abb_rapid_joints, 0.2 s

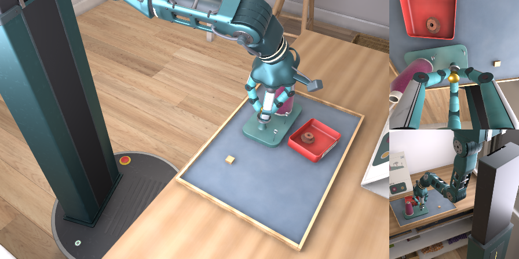R joints 6 5 81 30 -59 131, 459 5 847, -2 1 -100, -83 -56 1, 18, tips 0 -17 152, 15 8 152, -15 8 152. Torso joints 831. Base. Camera 473 -587 1368, -21 67 -72, 96 29 -1
MoveAbsJ [6.4,5.3,81.3,29.6,-58.6,130.5], vmax, fine, tool0;
g_MoveTo 17.6;
Set_thumb [0.0,-17.5,152.5];
Set_index [14.7,8.5,152.0];
Set_middle [-14.7,8.5,151.9];
Set_torso [830.8];
Set_base [0.0,0.0,0.0];

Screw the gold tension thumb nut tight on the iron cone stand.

MoveAbsJ [2.8,2.7,84.6,16.6,-50.0,153.7], vmax, fine, tool0;
g_MoveTo 2.8;
Set_thumb [0.0,-6.0,147.1];
Set_index [2.9,1.6,145.5];
Set_middle [-2.9,1.2,145.2];
Set_base [-0.1,0.0,0.0];
